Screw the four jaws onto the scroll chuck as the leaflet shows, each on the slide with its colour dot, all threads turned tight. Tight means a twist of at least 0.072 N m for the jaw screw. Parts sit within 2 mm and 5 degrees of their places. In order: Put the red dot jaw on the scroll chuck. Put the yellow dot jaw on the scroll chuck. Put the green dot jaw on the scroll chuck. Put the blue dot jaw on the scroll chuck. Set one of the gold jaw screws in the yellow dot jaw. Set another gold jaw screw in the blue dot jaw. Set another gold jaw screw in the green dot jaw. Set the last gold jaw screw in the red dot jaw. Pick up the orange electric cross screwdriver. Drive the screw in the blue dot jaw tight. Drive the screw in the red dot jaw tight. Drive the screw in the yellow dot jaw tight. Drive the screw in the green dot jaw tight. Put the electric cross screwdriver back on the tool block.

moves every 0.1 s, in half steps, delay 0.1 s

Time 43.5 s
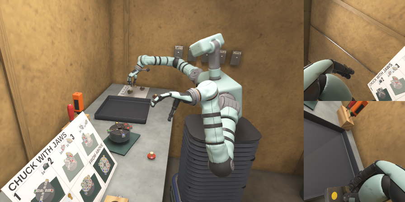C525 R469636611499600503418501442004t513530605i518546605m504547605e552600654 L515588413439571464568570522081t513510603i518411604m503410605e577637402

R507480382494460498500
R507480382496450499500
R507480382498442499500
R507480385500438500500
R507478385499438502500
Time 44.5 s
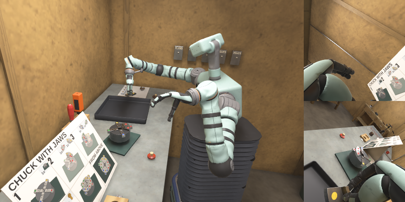C525 R472627545501600500506500400004t513530605i518546605m504547605e516606613 L515588412439571464568570522081t513510603i518411604m503410605e577637402

R508484413499478502500
R506486439499486502500
R504490468
R503494490
hold
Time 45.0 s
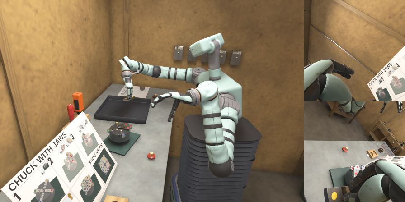C525 R473625527500600500522500402004t513530605i518546605m504547605e512604600 L515588412439571464568570522081t513510603i518411604m503410605e577637402

R502496504500500500500
hold
hold
hold
hold
R504496505
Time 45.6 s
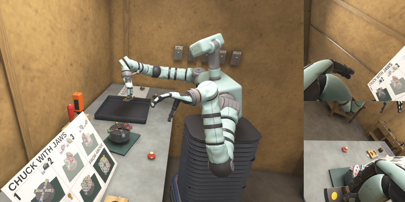C525 R473625527500600500522500402004t513530605i518546605m504547605e512604599 L515588412439571464568570522081t513510603i518411604m503410605e577637402

R502496507
hold
hold
hold
B501504508
B504512524
